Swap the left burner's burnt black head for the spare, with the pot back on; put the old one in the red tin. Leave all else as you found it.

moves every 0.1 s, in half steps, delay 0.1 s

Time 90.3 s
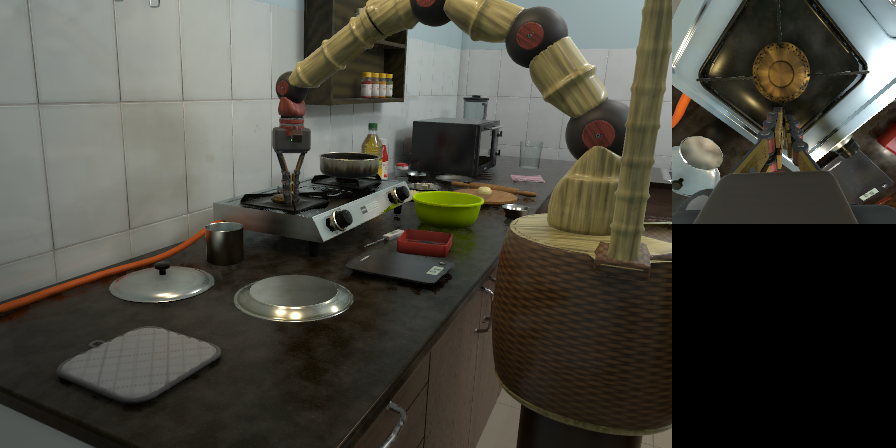C514 R472573606499600500596501529002e553455558

hold
hold
R503496503
hold
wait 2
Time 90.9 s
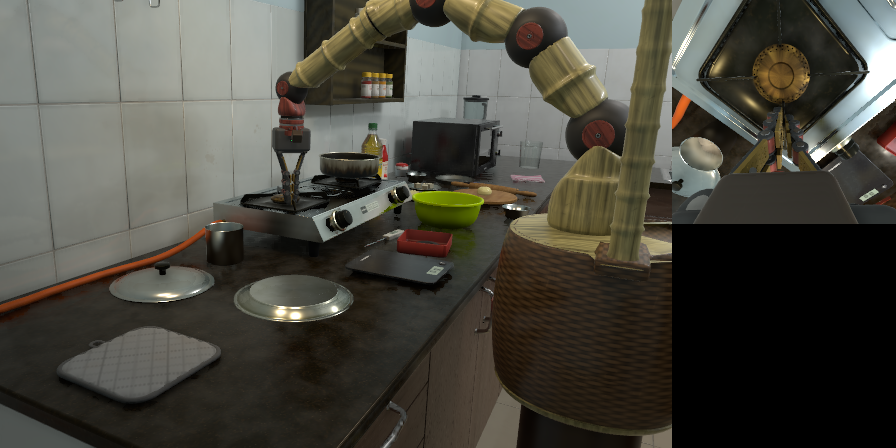C514 R472573607499600500596501529002e553455558

R503498500500500500528
hold
R503500500
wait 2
R503492500
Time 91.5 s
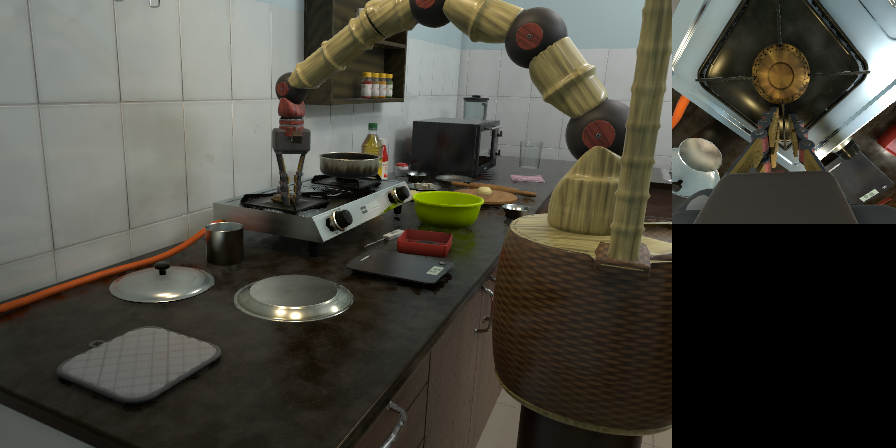C514 R472573607500600500596501529019e553456558

R503470500
R506444502500498500500
R514426520502488501500
R527426539503476500500
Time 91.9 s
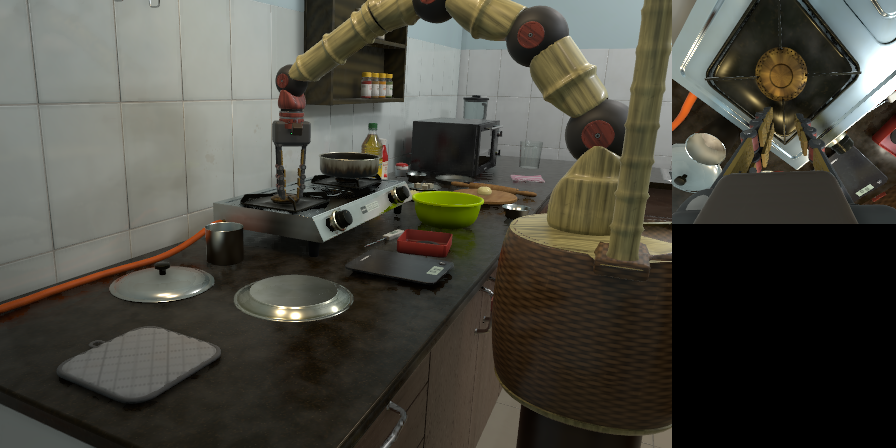C514 R473567607499600500595501530034e554453557

R537440558501468498500
R542456568501462498500
R544464575501460498500
R545464573501460498500
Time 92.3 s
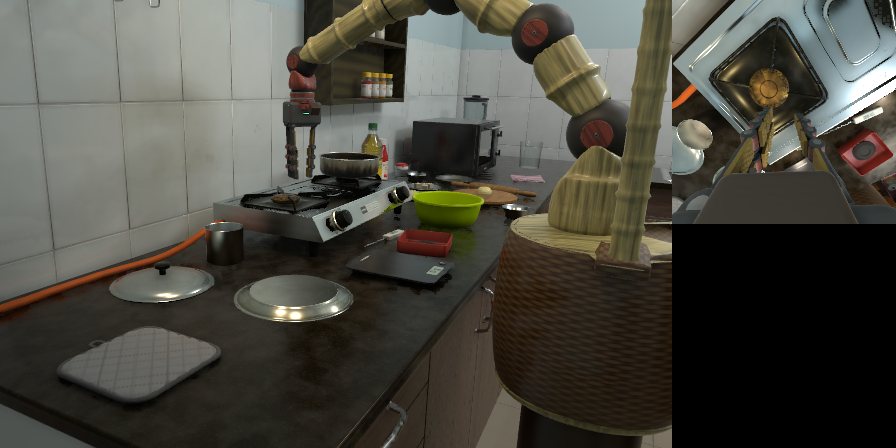C514 R480556619500600501586500551034e560449560

R547464572501460498500
R546466569501458498500
R545468570503458500500
R544472572504460498500
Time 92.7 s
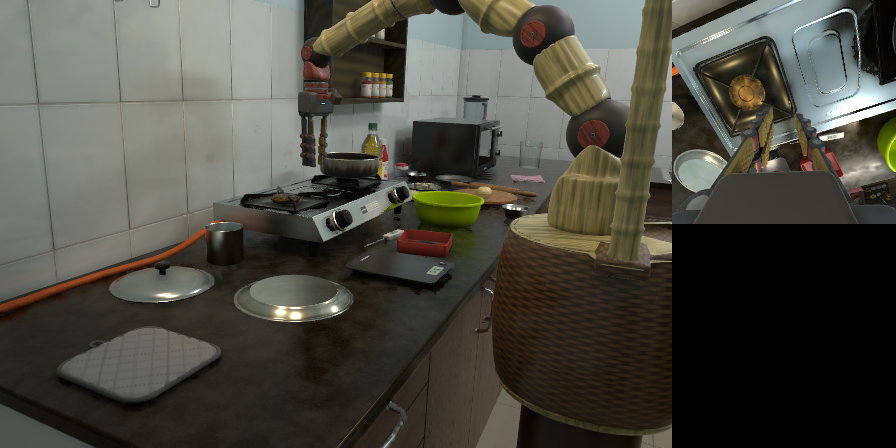C514 R488549633500600502568499573034e564448566

R545478570504460498500
R543482569503460500500
R545484570503460500500
R545488570503460500500
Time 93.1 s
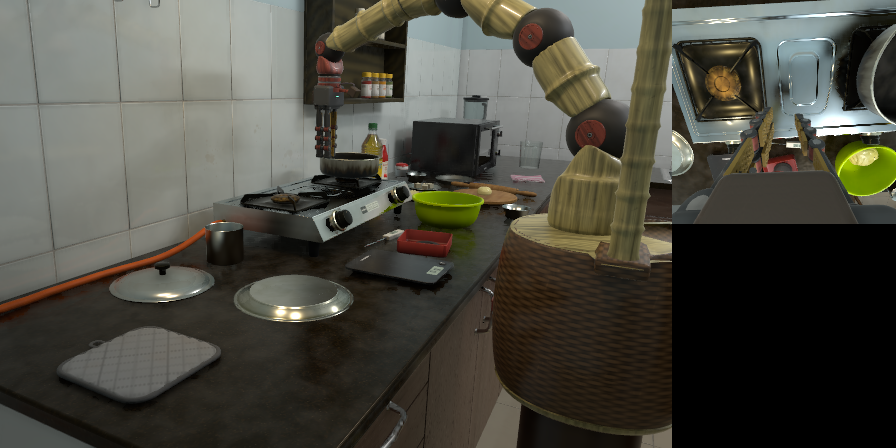C514 R497546648499600503545497589034e568449572

R544492569504458498500
R545496568504458498500
R544496569504460498500
R544496569503460500500
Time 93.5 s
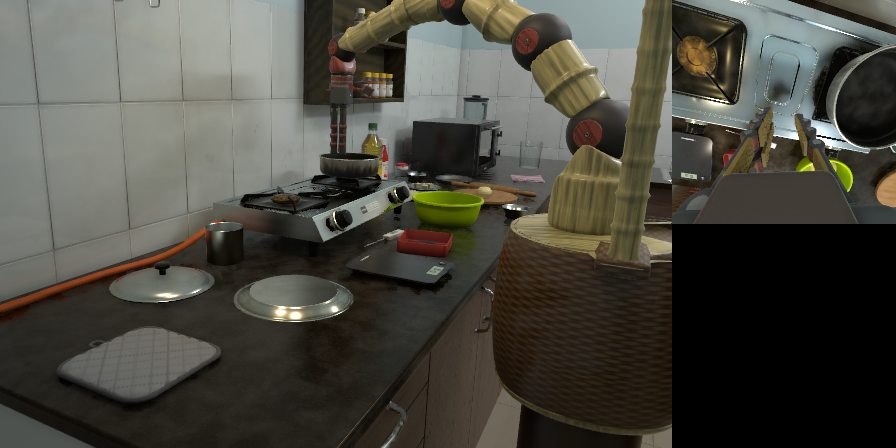C514 R506545663499600505517495598034e572452579

R544496569503460500500
R545496568503460500500
R542496565504460498500
R540496561504462498500
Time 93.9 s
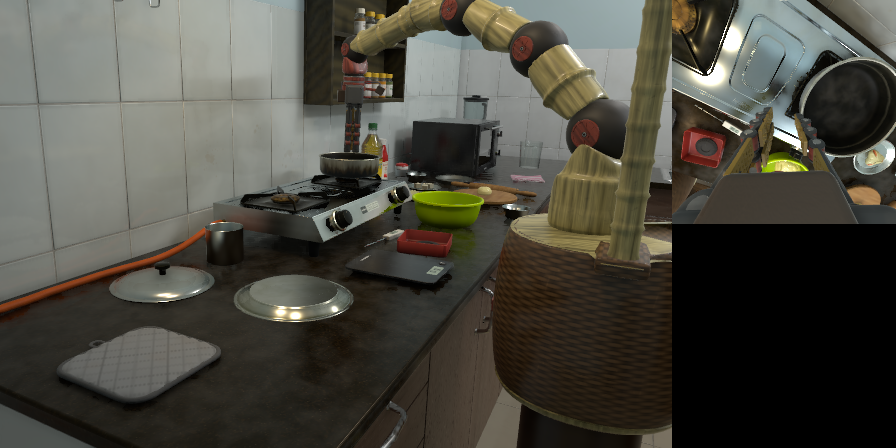C514 R513545675498600505493495600034e575457587

R531498547503470500500
R522496532503480500500
R512496513
hold
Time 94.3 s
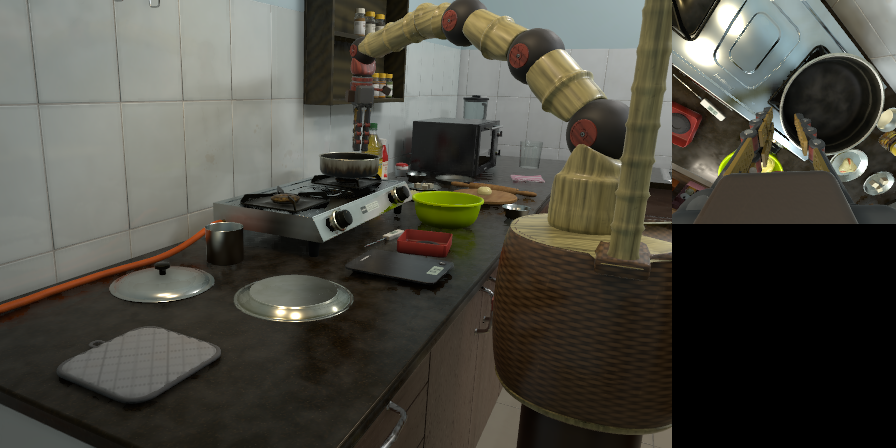C514 R520545687498600506471493595034e577462593

R501496496500500500500
hold
hold
hold
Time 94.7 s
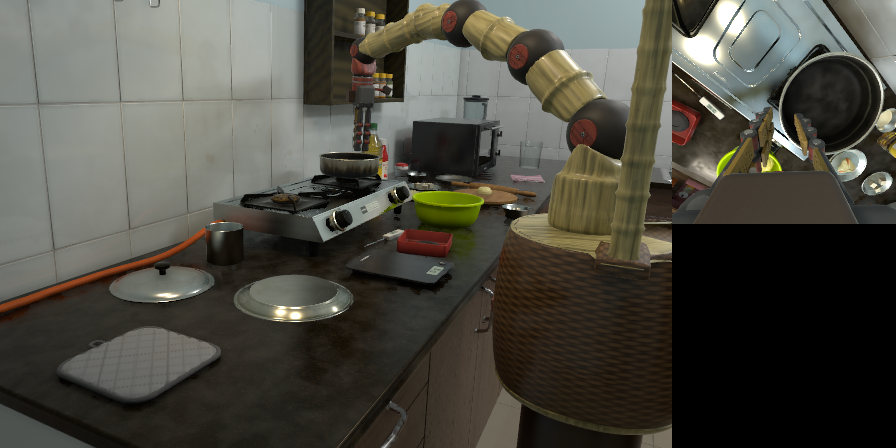C514 R520545687498600506470494595034e577463594

hold
hold
R501494493
R499494492
hold
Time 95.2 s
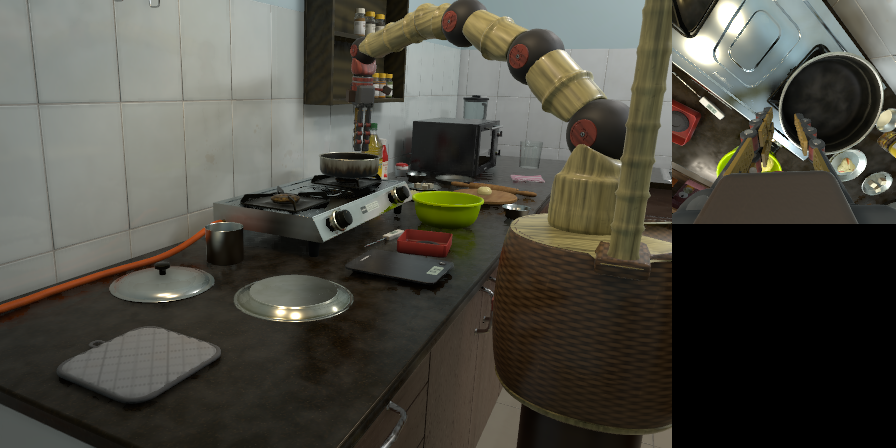C514 R520545687498600506471493595034e577463593

hold
hold
R504518495500500500496
R507542495
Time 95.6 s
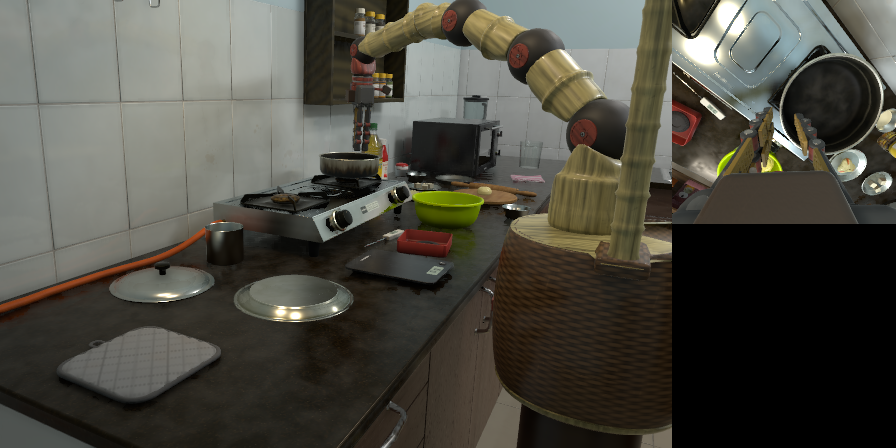C514 R519545686498600506471493595034e577462593

R507568492
R505574494
R502566494
R504546495
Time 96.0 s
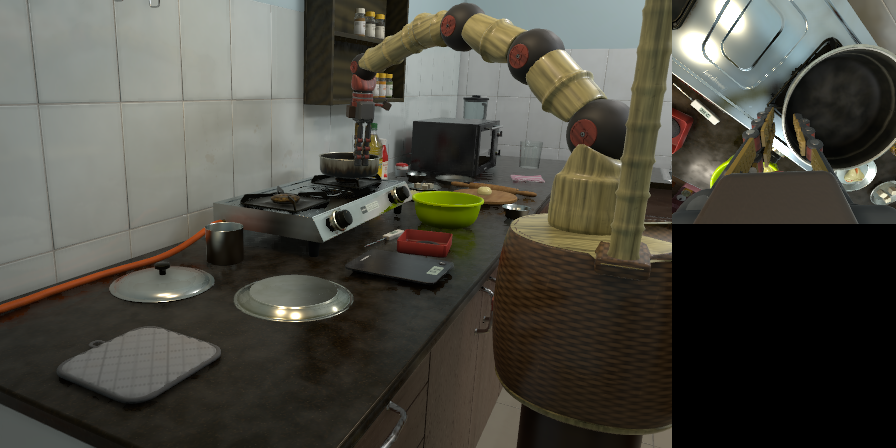C514 R520559686498600506471494595030e577465594

R503520497
hold
hold
R500494497
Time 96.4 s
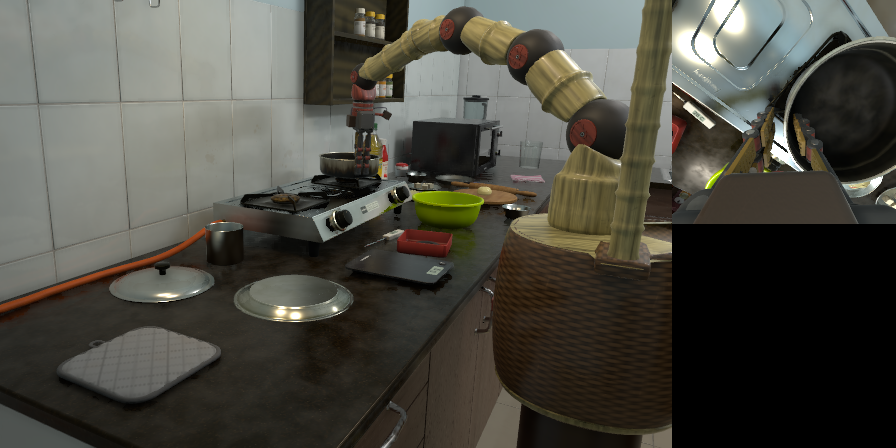C514 R521564686498600506471494595030e576467595

hold
R500496497500500500470
hold
hold
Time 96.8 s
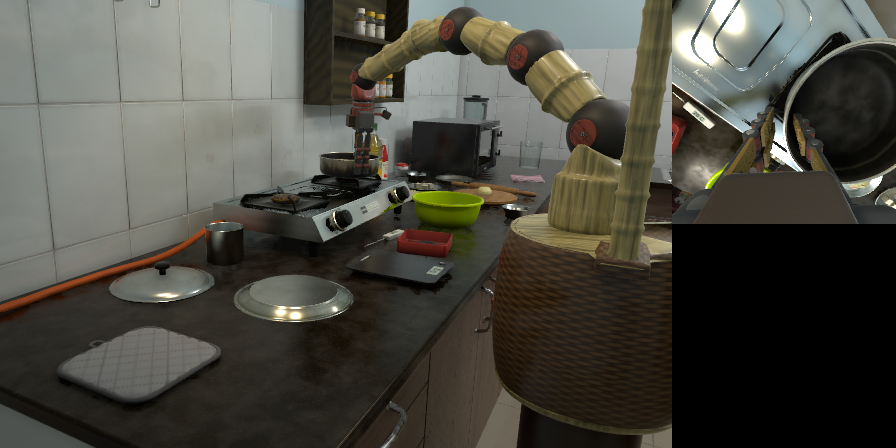C514 R520563686498600506471494595030e576467595

hold
hold
hold
hold
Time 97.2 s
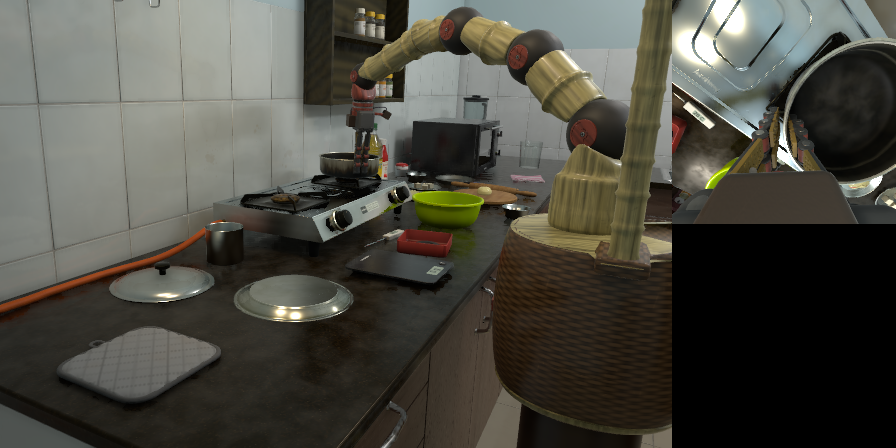C514 R520563686498600506471494595009e576467595

hold
hold
hold
hold
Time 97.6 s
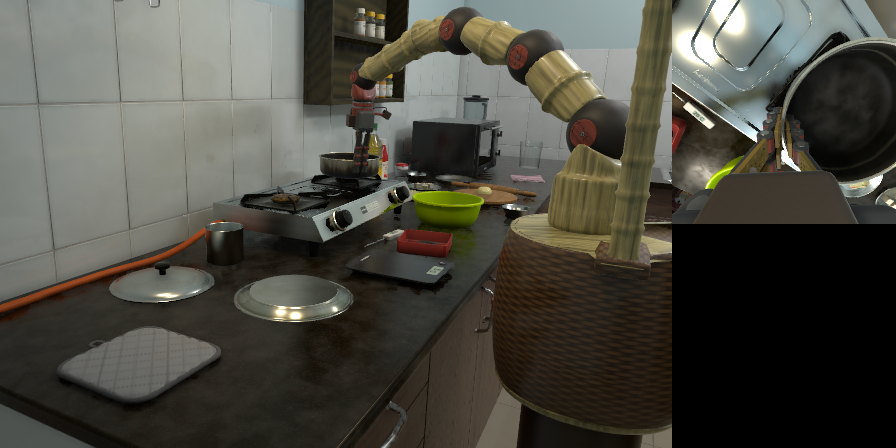C514 R520563686498600506471494595003e576467595

hold
R501484496
R501460493
R490444475
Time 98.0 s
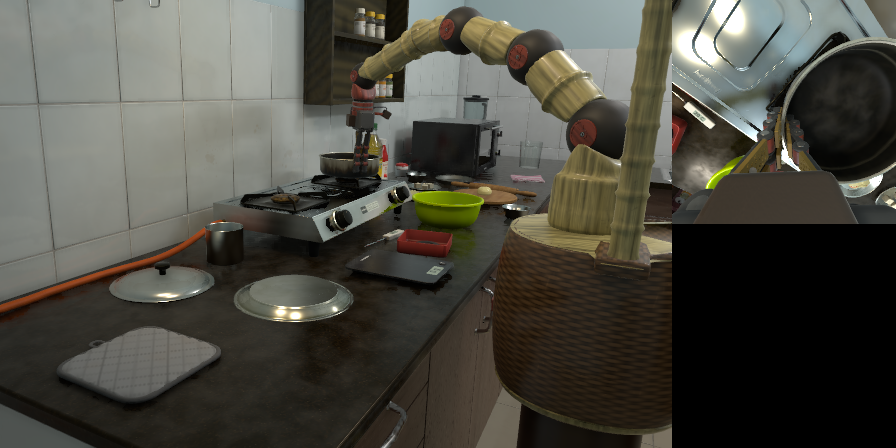C514 R520563686498600505471494595003e576467595

R472442447
R457456413
R450474396504498501500
R447488393
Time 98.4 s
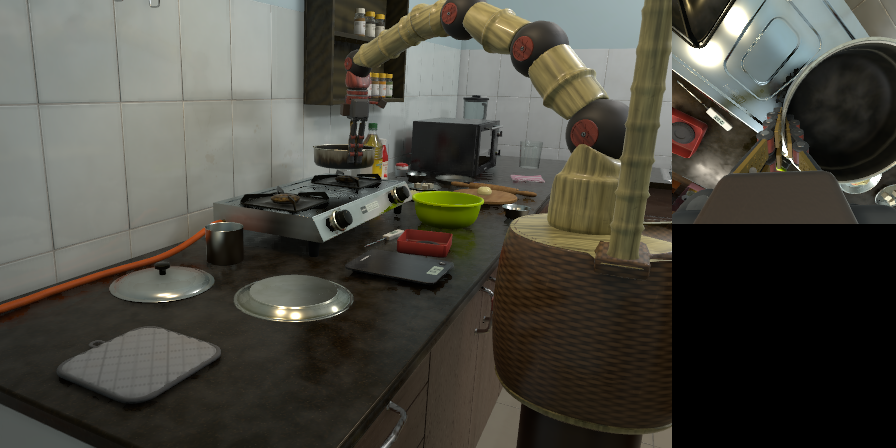C514 R516555677498600505471494595003e575459588

R447496396
R447494396
R447494396
R447492393
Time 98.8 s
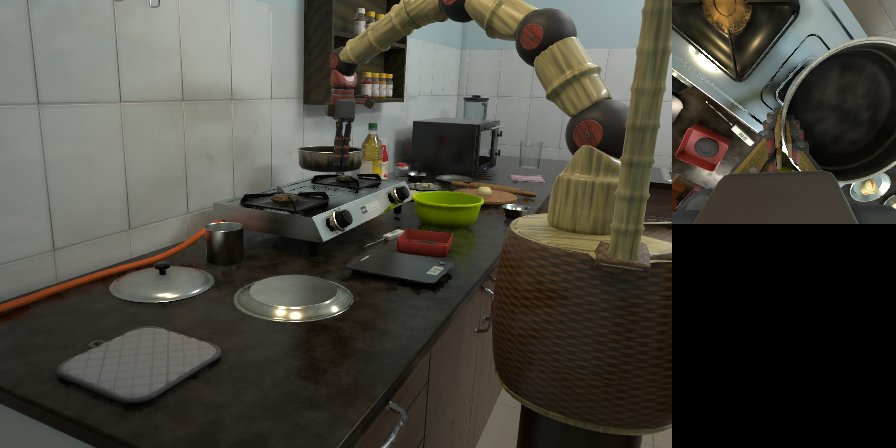C514 R503554653498600506470494595003e572451576

R447492393
R445492392
R447492393e470486455
R447494393
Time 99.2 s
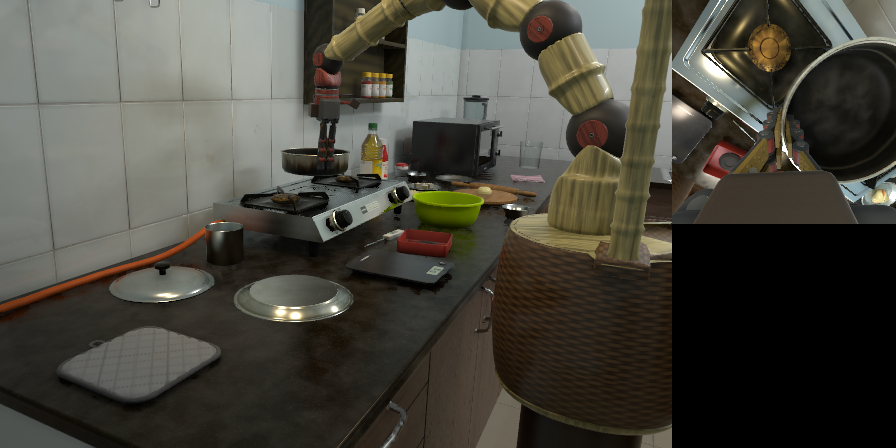C514 R494554635498600506470493595003e569445565

R448494395502500501500
R447496393
R447494396
R452504409
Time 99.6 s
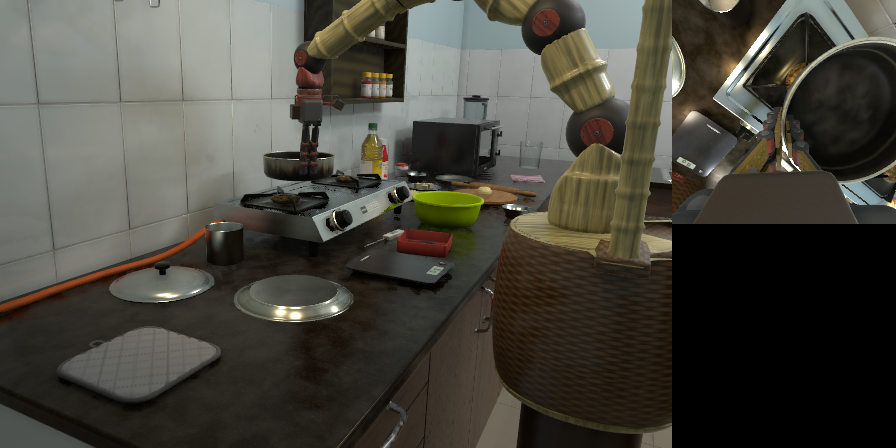C514 R481554611498600506470494595003e564442555

R465524430
R481542457
R494544482
R503530500
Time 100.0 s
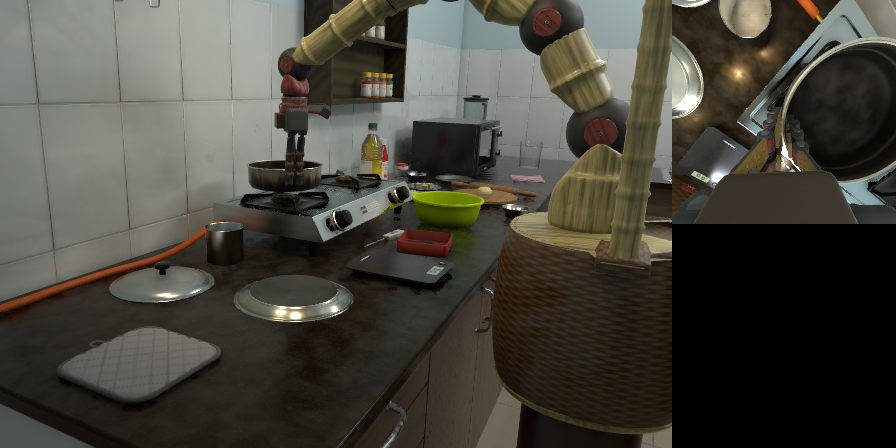C514 R474560598498600506470494595003e560444550

hold
hold
hold
R503496500
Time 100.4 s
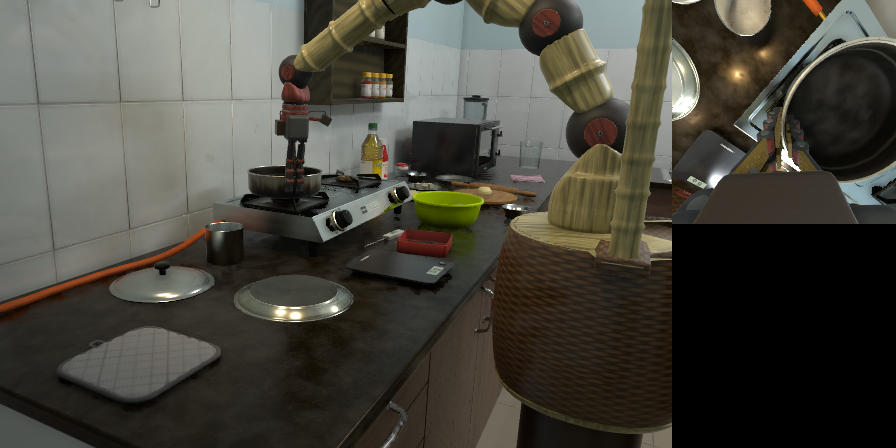C514 R474563599498600506470493595003e559445550

hold
hold
R503498500500500500540
R503500500500500500540
R503500500500500500540
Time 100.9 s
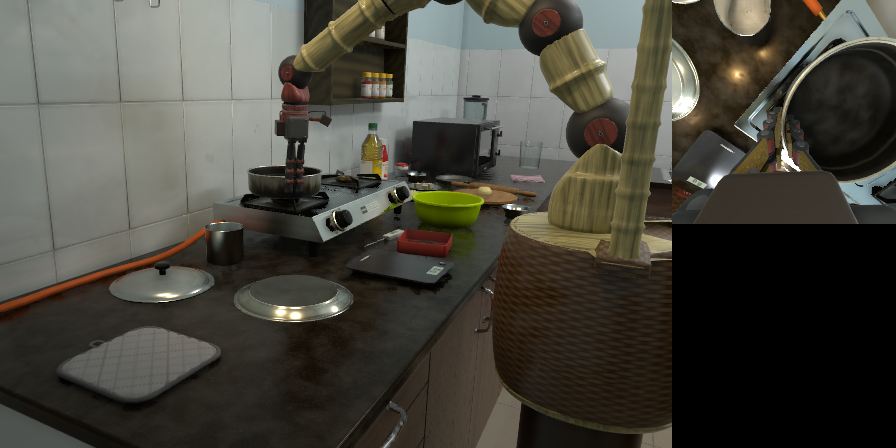C514 R474563599498600506470493595003e559445550

R503498500500500500540
R502498501500500500540
R504494501500500500540
R504474501500500500540
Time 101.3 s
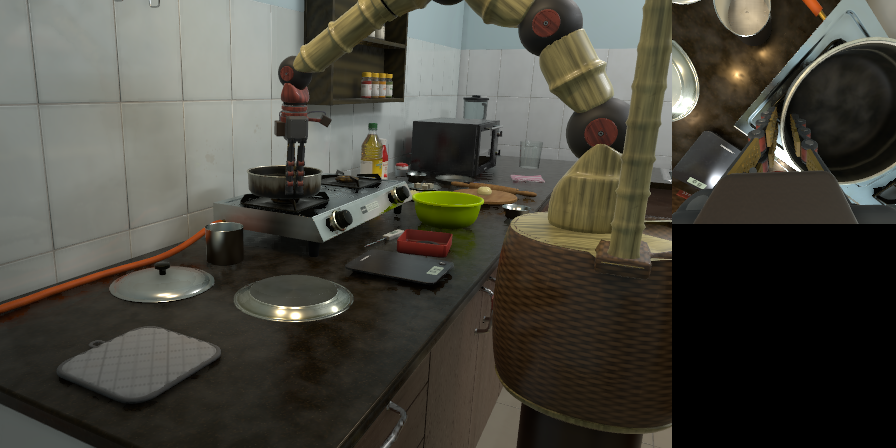C514 R474564599498600506470493595024e558445550

R504448501500500500540
R504416498500500500532
R512402495
R534404485
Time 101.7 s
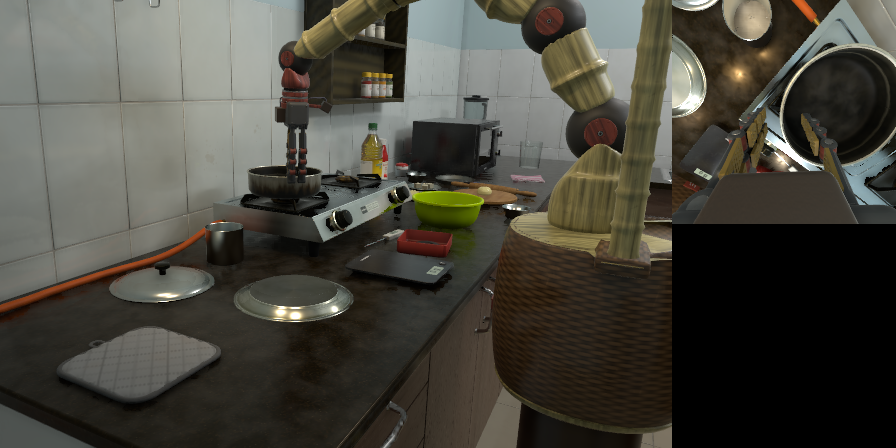C514 R474555599498600506470493595056e561442548

R562420471
R578438461
R582452460
R568468466
